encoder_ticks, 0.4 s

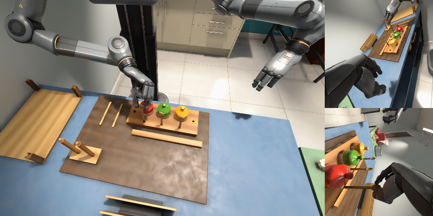R joints 38 33 -86 110 -31 -54 34, 469 94 170, 77 -7 -64, 26 95 20, 8, tips 16 29 124, 25 62 126, 6 44 68, -13 41 61. L joints -19 44 38 102 82 -91 -61, 355 550 189, 0 1 -100, -72 70 1, 32, tips 17 -23 123, 26 -71 124, 6 -71 124, -13 -40 66. Torso joints 814. Base. Camera 785 184 631, -55 -2 -83, -4 100 0
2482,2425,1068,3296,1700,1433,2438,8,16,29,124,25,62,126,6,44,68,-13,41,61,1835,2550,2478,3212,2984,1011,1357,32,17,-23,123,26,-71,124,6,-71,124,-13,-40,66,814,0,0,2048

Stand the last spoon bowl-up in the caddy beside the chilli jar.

2477,2424,1069,3289,1694,1441,2445,0,18,34,123,25,57,124,6,44,68,-13,41,61,1835,2550,2478,3212,2984,1011,1357,32,17,-22,124,26,-71,124,6,-71,124,-13,-41,67,814,0,0,2048
